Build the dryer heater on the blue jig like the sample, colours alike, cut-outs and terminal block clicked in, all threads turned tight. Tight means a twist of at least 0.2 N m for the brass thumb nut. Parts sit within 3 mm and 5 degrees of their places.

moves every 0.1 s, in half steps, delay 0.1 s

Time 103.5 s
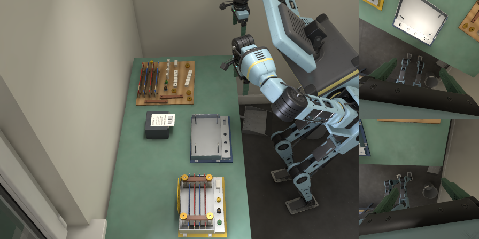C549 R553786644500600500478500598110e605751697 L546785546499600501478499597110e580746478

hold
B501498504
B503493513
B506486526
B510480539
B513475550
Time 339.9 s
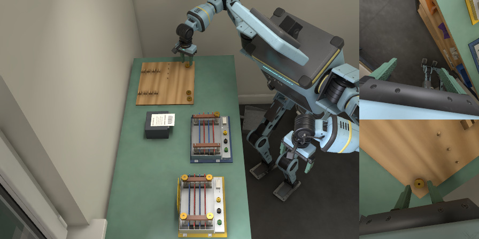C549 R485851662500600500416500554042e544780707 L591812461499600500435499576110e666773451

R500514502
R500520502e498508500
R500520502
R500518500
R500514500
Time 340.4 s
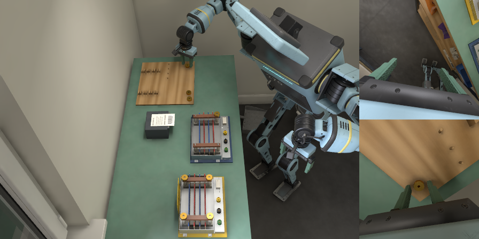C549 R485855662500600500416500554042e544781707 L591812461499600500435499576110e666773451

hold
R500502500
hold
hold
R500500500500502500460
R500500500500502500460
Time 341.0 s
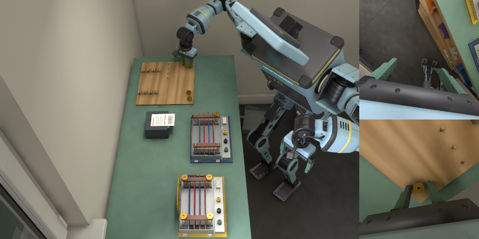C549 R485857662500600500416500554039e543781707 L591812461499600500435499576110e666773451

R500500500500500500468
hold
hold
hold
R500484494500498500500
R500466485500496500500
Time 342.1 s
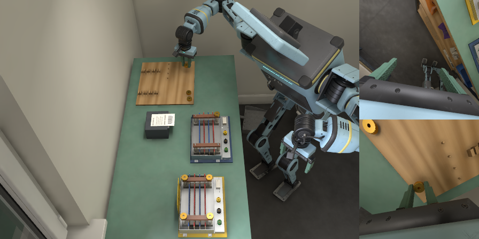C549 R484845648500600500408500538026e537782705 L591812461499600500435499576110e666774451

R498480420500462500500
R500482418500462500500
R502484419500464500500
R504482418500464500500
R504482418500464500500
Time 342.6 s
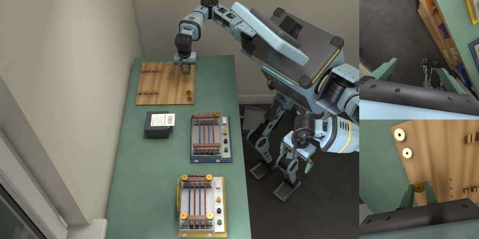C549 R483840626500600500400500505026e519785696 L591812461499600500435499576110e666773451

R504482418500464500500
R506482418500462500500
R508482419500462500500
R508482419498464500500
R508482419498464500500
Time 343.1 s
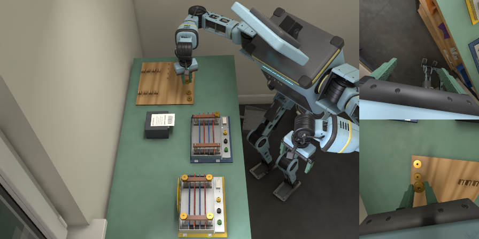C549 R485835603500600501405500470026e502788680 L591812461499600500435499576110e666773451

R510482419500464500500
R512482418500464500500
R515482420500464500500e464496423
R515482420500464500500
R517480421500464500500
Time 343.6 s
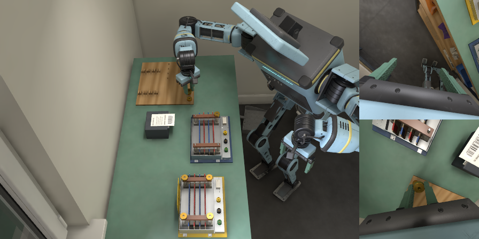C549 R488831581500600500420500440026e490789659 L591812461499600500435499576110e666774451

R519484421500464500500
R519488419500464500500
R520496416500468500500
R520508418498476500500
R516526440498488500500e498506443
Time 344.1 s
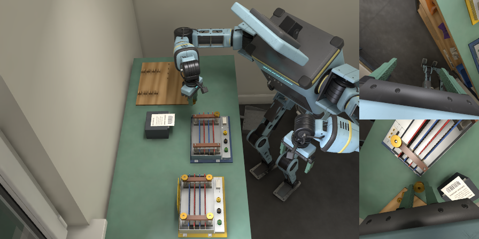C549 R493828559501600501443501418026e484788635 L591812461499600500435499576110e666774451

R510536466498496500500e500510469
R505532486e501512487
R500522498e500508502
R500514500
R500506500
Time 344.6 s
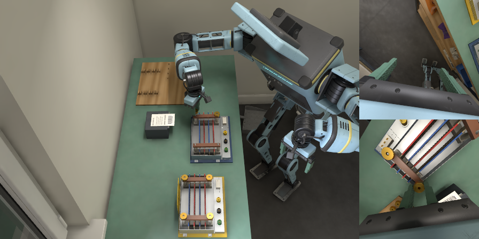C549 R494835552500600500446500416026e483791627 L591812461499600500435499576110e666774451

hold
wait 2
R499506502502500500500
R499514502
R499524502
R500526500
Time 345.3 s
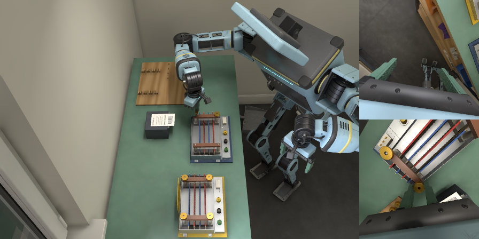C549 R494837553500600500446501416026e484792628 L591812461499600500435499576110e666774451

R500518500
hold
hold
hold
R500504500500516500500
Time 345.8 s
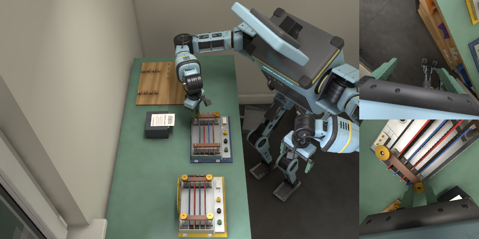C549 R494840553500600500446501416026e484793628 L592812461499600500435499576110e666774451

R500504500500536500500
R500504500500564500500
R500504500500590500500
R500502500500602500500e500498500
R500502500500604502500
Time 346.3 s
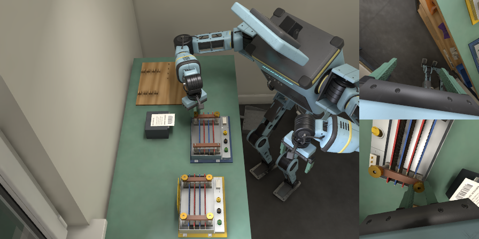C549 R494840553501600501411501455026e484794628 L592812461499600500435499576110e666774451

R500502500500604502500
R500500500500604502500
R500500500500604502500e500496498
R500500500500604502500
R500498500500604502500
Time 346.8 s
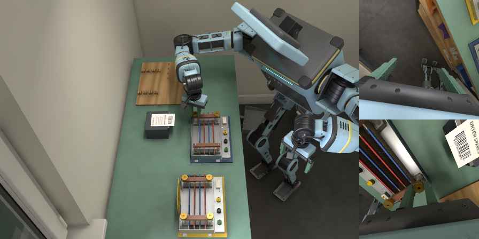C549 R494840553501600501412500548026e484794628 L591812461499600500435499576110e666774451

R500498500500604502500
R500498498501604504500
R500496498501604504500e500496498
R500496498500604502500
R500496498500604502500
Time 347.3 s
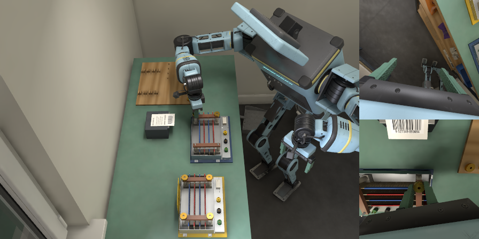C549 R494840553500600501490499599026e484795627 L591812461499600500435499576110e666774451

R500496498499606502500e500498500
R500496498499610502500
R500496498499612502500
R500496498499604502500
R500496498498566500500e499498504
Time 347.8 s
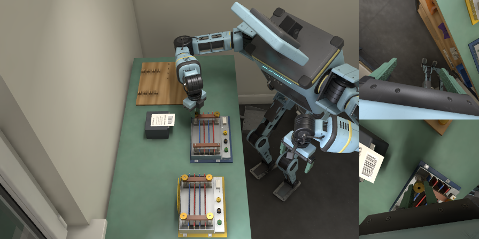C549 R494840552500600501578499562026e484796627 L591812461499600500435499576110e666773451

hold
hold
hold
R500496498500484500510
R500496498500462500509
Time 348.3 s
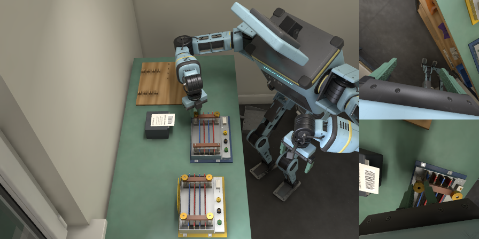C549 R494840552501600501589499546026e484796627 L591812461499600500435499576110e666774451

R500496498498432500500
R500502502500408500500
R500502502502398500500e499496504
R500502502501396498500
R500500500500396498500
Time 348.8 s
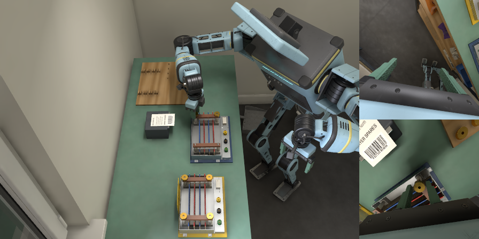C549 R494840552500600501534499594035e484795627 L591812461499600500435499576110e666774451

R500502500500396500500e499496504
R500500500500396500500
R500500500502396500500
R500500500502396500500
R500502500500394500500e500496500
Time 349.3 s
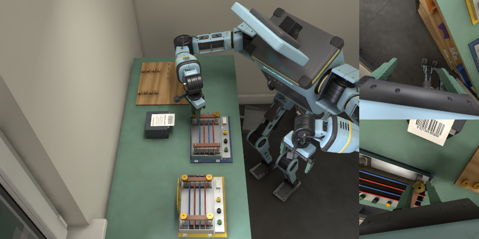C549 R494840552500600501449500586035e484795627 L591812461499600500435499576110e666774451

R500500500500394500500
R499500502502396500500
R500500500501396498500
R500500500500396498500e500494500
R500500500500396500500
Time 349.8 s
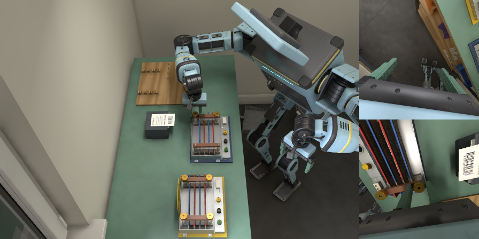C549 R494840552501600501400501497035e484795627 L591812461499600500435499576110e666774451

R500500500500396500500
R500502500500396500500
R500502500500396500500e500496500
R500500500502394500500
R500500500502394500500
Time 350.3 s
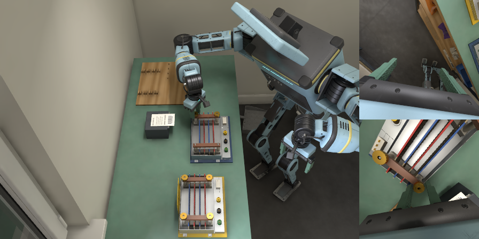C549 R494840552500600501446501416035e484794628 L591812461499600500435499576110e666774451

R500500500500396498500
R500500500500396498500e499494504
R500500500500396500500
R500500500500396500500
R500500500500396500500
